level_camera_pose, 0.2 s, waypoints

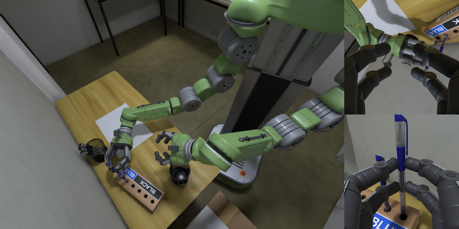R -260 671 211, -9 3 -100, -100 1 9, 5, tips 18 -10 146, 18 11 146, -18 10 146, -18 -9 146. L -58 557 248, -62 70 36, -9 39 -92, 27, tips 19 21 146, 18 -22 147, -18 -22 147, -18 21 146. Base. Camera 805, -3 82 58, 100 4 0
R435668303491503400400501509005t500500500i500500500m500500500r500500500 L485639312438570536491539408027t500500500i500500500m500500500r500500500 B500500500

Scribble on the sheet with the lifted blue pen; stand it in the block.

R435670303490504401401501510000t500513494i500480490m500480490r500521489
